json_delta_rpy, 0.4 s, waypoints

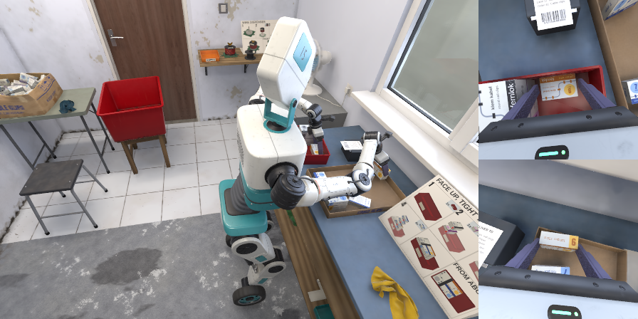R 678 68 80, 54 7 -84, 13 -99 0, 93. L 446 294 48, 30 -4 -95, -13 -99 0, 102. Base. Camera -185 -707 955, 12 72 -68, 99 -15 1

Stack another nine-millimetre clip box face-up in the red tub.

{"right": {"position": {"x": -12.5, "y": 1.2, "z": 71.9}, "rotation": {"roll": 3.6, "pitch": 3.1, "yaw": -5.1}, "grip": 0.65}, "left": {"position": {"x": 3.8, "y": -6.7, "z": 90.4}, "rotation": {"roll": -0.4, "pitch": -2.1, "yaw": -2.7}}}
